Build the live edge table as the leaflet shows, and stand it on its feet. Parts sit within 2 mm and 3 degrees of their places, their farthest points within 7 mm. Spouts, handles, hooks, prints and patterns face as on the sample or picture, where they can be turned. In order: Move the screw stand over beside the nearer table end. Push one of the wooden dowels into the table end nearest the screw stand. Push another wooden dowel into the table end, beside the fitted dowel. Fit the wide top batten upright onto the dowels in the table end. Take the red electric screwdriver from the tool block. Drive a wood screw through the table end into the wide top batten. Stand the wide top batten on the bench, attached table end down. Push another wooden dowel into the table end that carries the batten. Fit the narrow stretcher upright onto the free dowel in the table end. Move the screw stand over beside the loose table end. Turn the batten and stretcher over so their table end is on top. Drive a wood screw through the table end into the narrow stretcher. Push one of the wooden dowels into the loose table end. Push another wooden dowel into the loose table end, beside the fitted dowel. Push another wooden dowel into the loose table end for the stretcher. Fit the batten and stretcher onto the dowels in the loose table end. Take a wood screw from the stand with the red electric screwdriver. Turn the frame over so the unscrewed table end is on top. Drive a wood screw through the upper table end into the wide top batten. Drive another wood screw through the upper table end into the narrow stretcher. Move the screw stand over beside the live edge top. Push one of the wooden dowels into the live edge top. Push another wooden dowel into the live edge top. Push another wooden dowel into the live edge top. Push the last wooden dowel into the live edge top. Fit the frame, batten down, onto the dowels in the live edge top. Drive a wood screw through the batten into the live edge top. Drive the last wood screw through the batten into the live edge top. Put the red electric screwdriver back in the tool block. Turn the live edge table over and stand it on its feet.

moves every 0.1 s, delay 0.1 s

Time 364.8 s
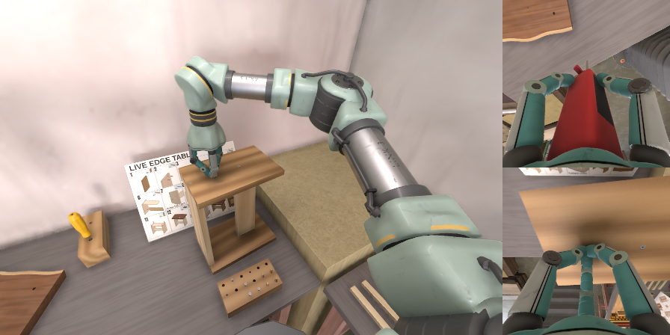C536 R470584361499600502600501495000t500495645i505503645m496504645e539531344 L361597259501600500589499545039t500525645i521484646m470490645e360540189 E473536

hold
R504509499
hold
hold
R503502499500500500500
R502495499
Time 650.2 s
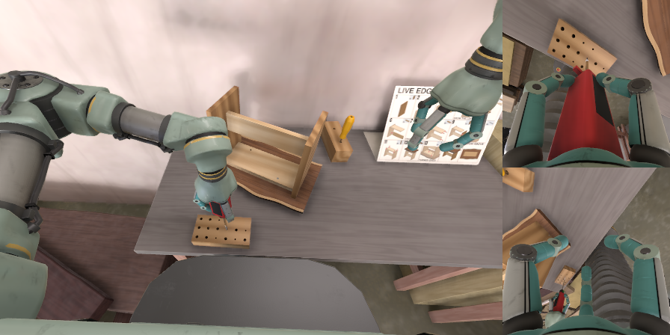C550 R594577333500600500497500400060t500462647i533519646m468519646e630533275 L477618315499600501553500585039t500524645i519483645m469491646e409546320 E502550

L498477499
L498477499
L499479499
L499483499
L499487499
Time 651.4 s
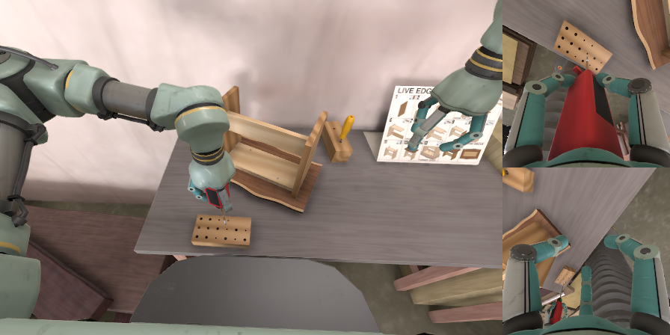C550 R594577333500600500497500400060t500462647i533519646m468519646e630533275 L477607315499600501553500585039t500524645i519483645m469491646e408539319 E502550

L499499498
hold
hold
L499498499
hold
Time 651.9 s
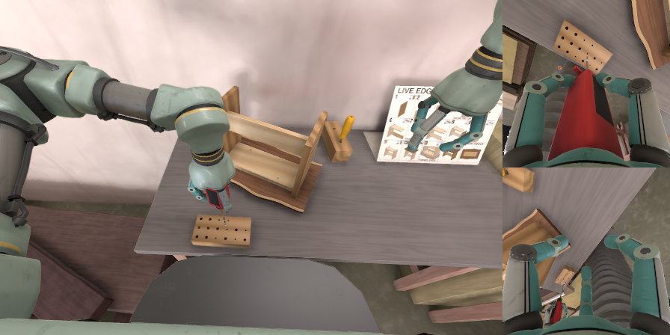C550 R594577333500600500497500400060t500462647i533519646m468519646e630533275 L477607315499600501553500585039t500524645i519483645m469491646e408539319 E502550

hold
B500499497
B501497488
B502495475
B502492461
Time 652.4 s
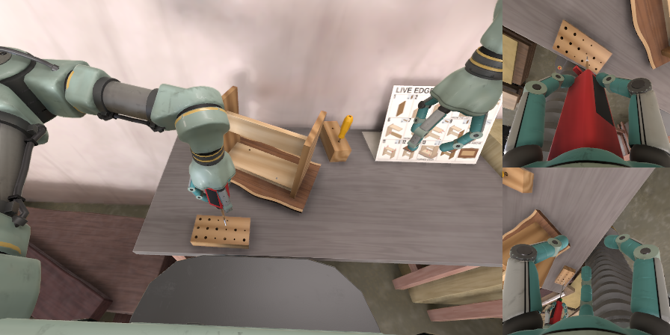C550 R594576333500600500497500400060t500462647i533519646m468519646e631533275 L477607315499600501553500585039t500524645i519483645m469491646e409539319 E502550

L502498499500501500500 B502489450
B503487440
B504486432
B504485426
B503484424
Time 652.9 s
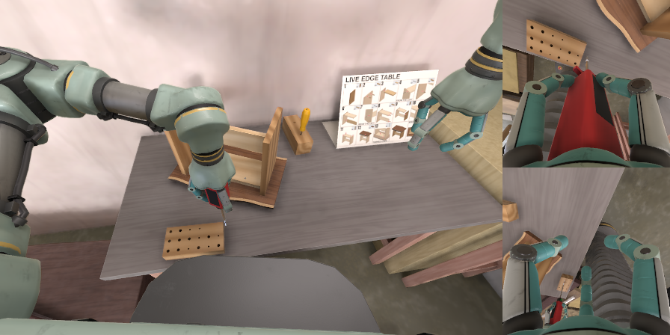C550 R594577333500600500497500400060t500462647i533519646m468519646e633533271 L477607315499600501554500584039t500524645i519483645m469491646e412539321 E502550

B503484423
B504484425
B504485428
L499498499 B503486435
B502488444
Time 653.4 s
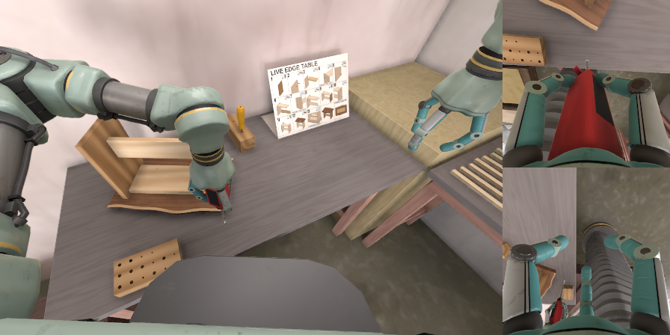C550 R594577333500600500497500400060t500462647i533519646m468519646e630533274 L477607315499600501554500584039t500524645i519483645m469491646e408539318 E502550

B502491455
B502494467
B502496480
hold
hold
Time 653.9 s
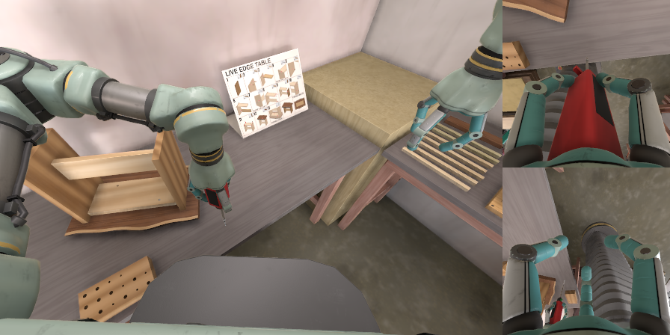C550 R593577333500600500497500400060t500462647i533519646m468519646e629533275 L476607315499600501554500584039t500524645i519483645m469491646e407539319 E502550

hold
hold
hold
hold
hold
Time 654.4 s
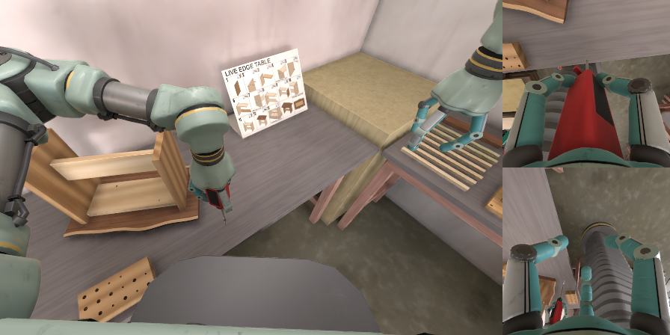C550 R594577333500600500497500400060t500462647i533519646m468519646e631533275 L477607315499600501554500584039t500524645i519483645m469491646e409539319 E502550

hold
hold
hold
hold
hold
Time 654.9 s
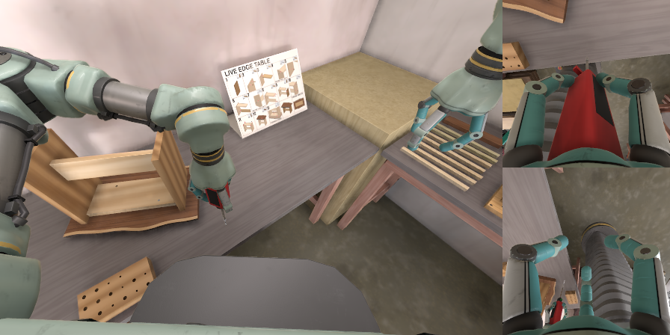C550 R594577333500600500497500400060t500462647i533519646m468519646e630533275 L477607315499600501554500584039t500524645i519483645m469491646e408539319 E502550

E512496
E538485
E573471
E604458
E621451
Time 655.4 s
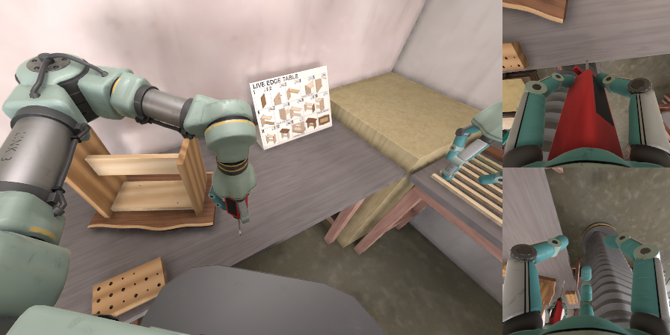C543 R621579297500600500467500406060t500462647i533519646m468519646e638536231 L504610316499600501577500564039t500524645i519483645m469491646e440541340 E520543

E621451
E603458
E570472
hold
hold
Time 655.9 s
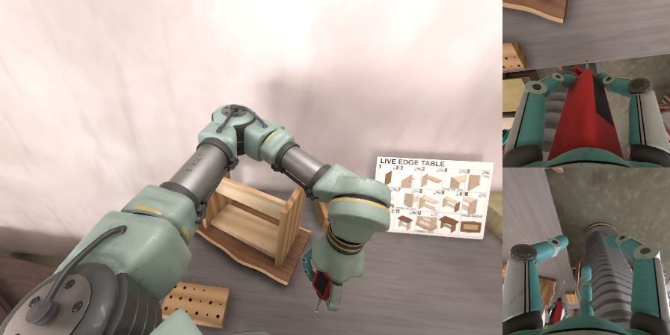C533 R639583237500600500430500428060t500462647i533519646m468519646e626540170 L540614303500600501597500525039t500524645i519483645m469491646e492546352 E545533

hold
hold
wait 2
L500494505501501500500
L502489512501502499500
L505481522503504498500
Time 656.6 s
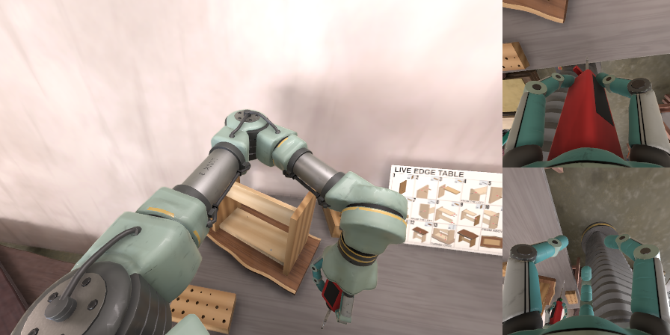C533 R639583236500600500429500429060t500462647i533519646m468519646e625540168 L542613304500600502597500524039t500524645i519483645m469491646e493544352 E545533

L507475531504506498500
L510468541505508498500
L512463548506509498500
L513460552507509497500
L514458553507510497500
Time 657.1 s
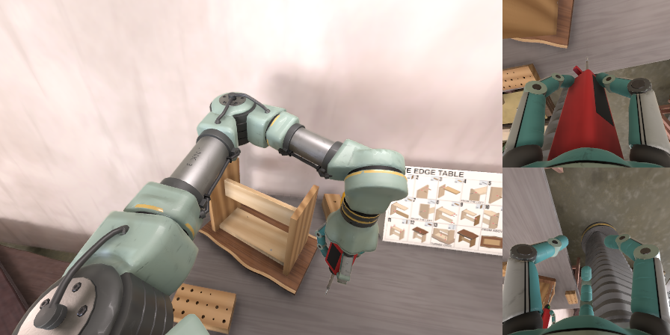C533 R639583236500600500429500429060t500462647i533519646m468519646e625540168 L547601321503600509599496513039t500524645i519483645m469491646e484533353 E545533

L514458553507510497500
L514459553507510497500
L513461553507511497500
L511464555508511497500
L507468557509513497500
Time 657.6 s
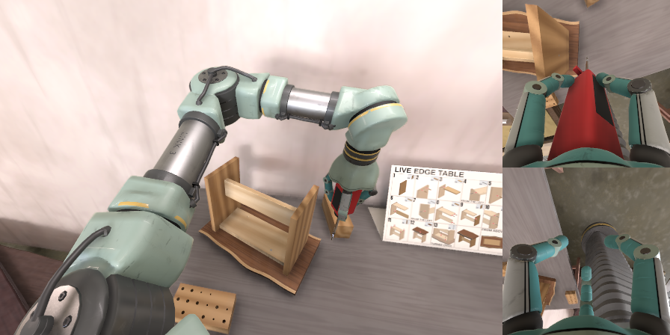C533 R639583236500600500429500429060t500462647i533519646m468519646e625540168 L554583346510598518599491496039t500524645i519483645m469491646e478523351 E545533

L504474560509514498500
L500481563510516499500
L496487564510517500500
L490492564510519501500
L484495562508520502500
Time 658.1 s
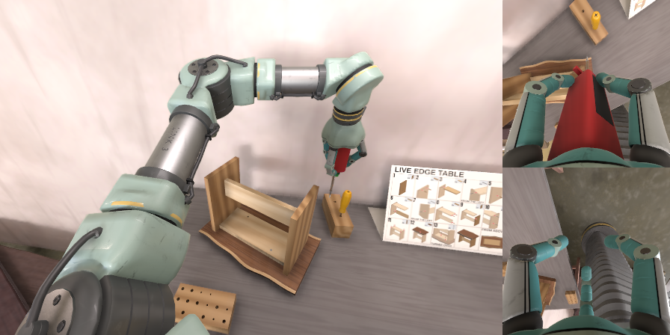C533 R639583236500600500429500429060t500462647i533519646m468519646e625540168 L555573378518594529594492467039t500524645i519483645m469491646e474522351 E545533

L476498559504521505500
L467500554500522507500
L458504547497522510500
L451508539495522511500
L446514529493522511500
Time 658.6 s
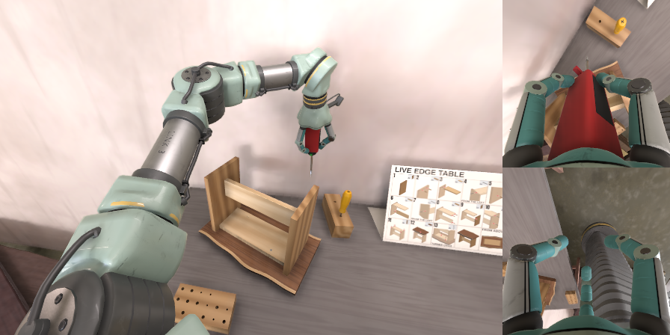C533 R639583236500600500429500429060t500462647i533519646m468519646e625540168 L542575401517596524580501440039t500524645i519483645m469491646e470526353 E545533

L443518520492521511500
L441523511491519510500
L440526504491517509500
L441529500491516508500
L444532497491515507500
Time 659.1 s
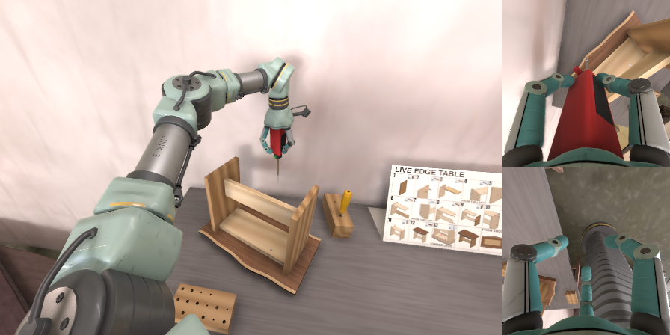C533 R639583236500600500429500429060t500462647i533519646m468519646e625540168 L516586408507600506558501419039t500524645i519483645m469491646e459531355 E545533

L452538495492512506500
L461542492494509505500
L473544490497506504500
L482540490
L490531491
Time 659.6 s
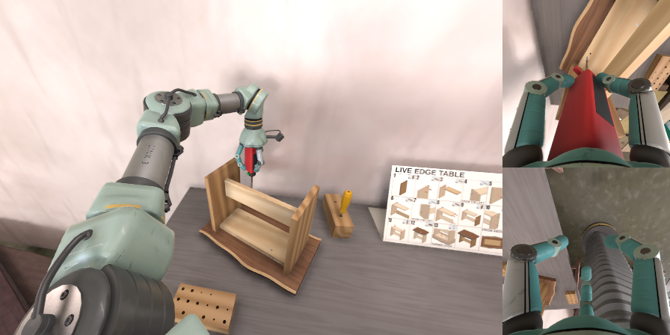C533 R639583236500600500429500429060t500462647i533519646m468519646e626540168 L497605406499600496544497410039t500524645i519483645m469491646e449540356 E545533

L495521493500500500500
L498510495
hold
hold
hold
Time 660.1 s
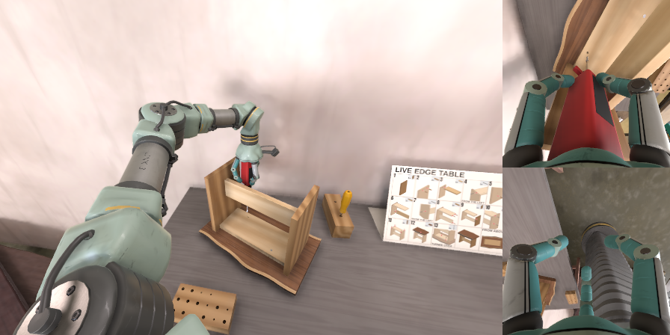C533 R639583236500600500429500429060t500462647i533519646m468519646e626540168 L495614404498600496544497410039t500524645i519483645m469491646e446543356 E545533

hold
hold
L500496498
L500496497
L500496497
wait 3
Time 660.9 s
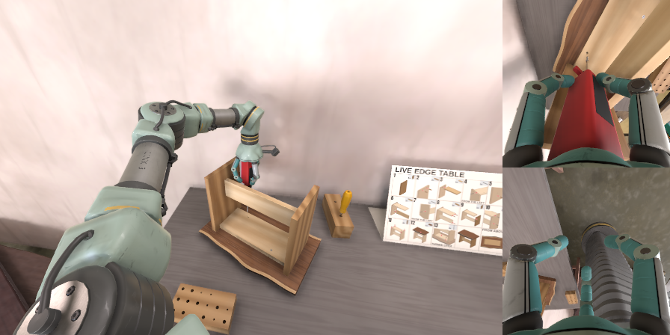C533 R639583236500600500429500429060t500462647i533519646m468519646e626540168 L495613404498600496544497410039t500524645i519483645m469491646e446543356 E545533

L500500498
L501503498500501500500
L502508498
L502510498
L501511498
L501508498
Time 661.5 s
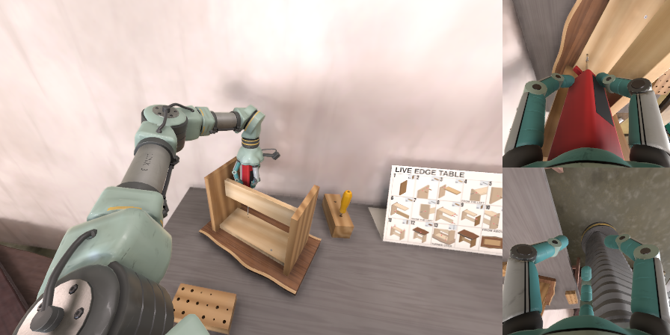C533 R639583236500600500429500429060t500462647i533519646m468519646e626540168 L496618404498600496543497410039t500524645i519483645m469491646e447545356 E545533

L500505498
L500502498
L499500498
hold
hold
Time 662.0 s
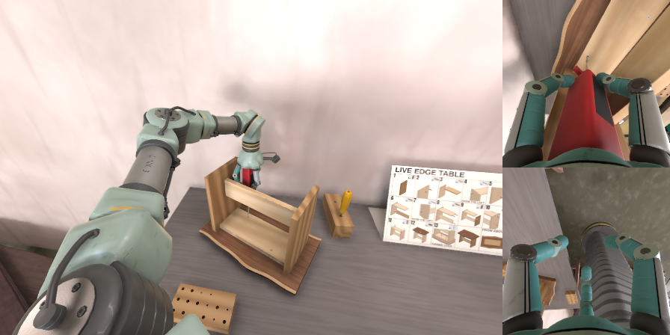C533 R639583236500600500429500429060t500462647i533519646m468519646e626540168 L496620403498600496543497410039t500524645i519483645m469491646e447546357 E545533

hold
L500499498
L499501498
L499504498
L499506497
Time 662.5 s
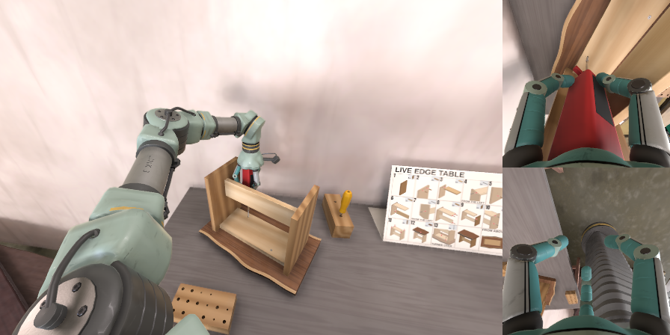C533 R639583236500600500429500429060t500462647i533519646m468519646e626540168 L496622403498600496543497410039t500524645i519483645m469491646e447547357 E545533

L499507497499500500500
L499506498
L499504499
L499503498
L499503498
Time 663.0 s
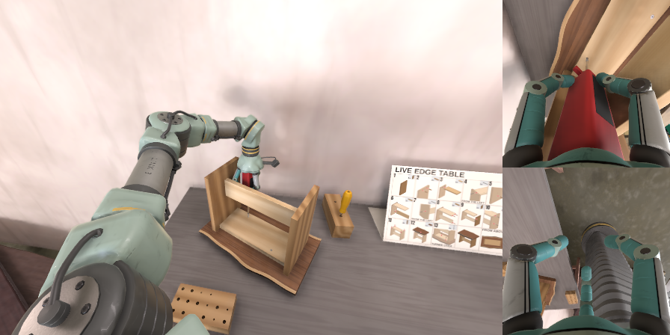C533 R639583236500600500429500429060t500462647i533519646m468519646e626540168 L496624403498600495543496410039t500524645i519483645m469491646e448548357 E545533

L499503498
L499504498
hold
L498505499
L498505499
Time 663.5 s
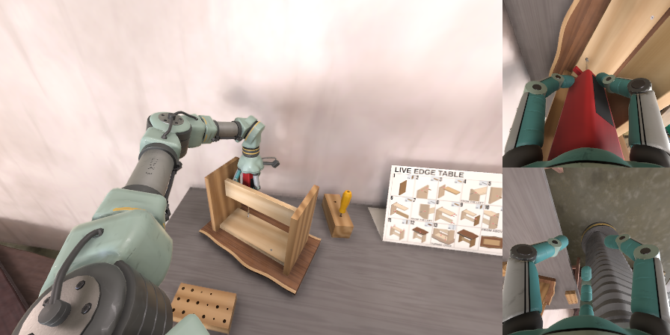C533 R639583236500600500429500429060t500462647i533519646m468519646e626540169 L496625404498600495543496410039t500524645i519482645m468491645e448549358 E545533

L498505499
hold
L498506499
hold
L498506498
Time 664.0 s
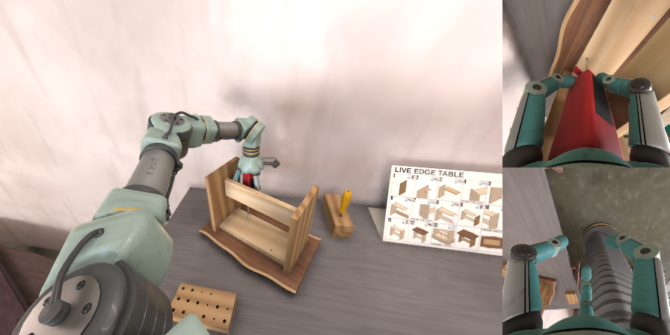C533 R639583236500600500429500429060t500462647i533519646m468519646e626540169 L496625404498600495543497410039t500524645i518482645m468491645e449549358 E545533

L498507498
hold
hold
hold
hold
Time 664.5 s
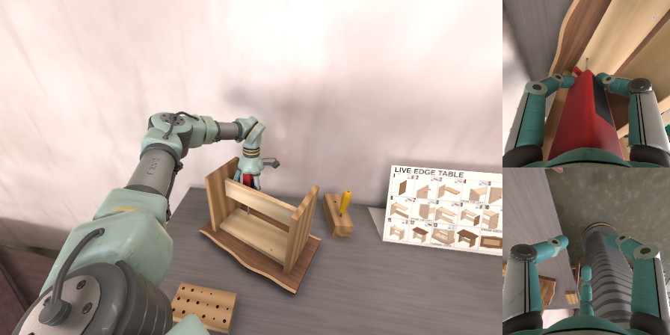C533 R639583236500600500429500429060t500462647i533519646m468519646e626540169 L496625404498600495543497410039t500524645i518482645m468491645e449549358 E545533

hold
L498507499
L498508499
L498511498t500469481i463526467m547520468
L497513498
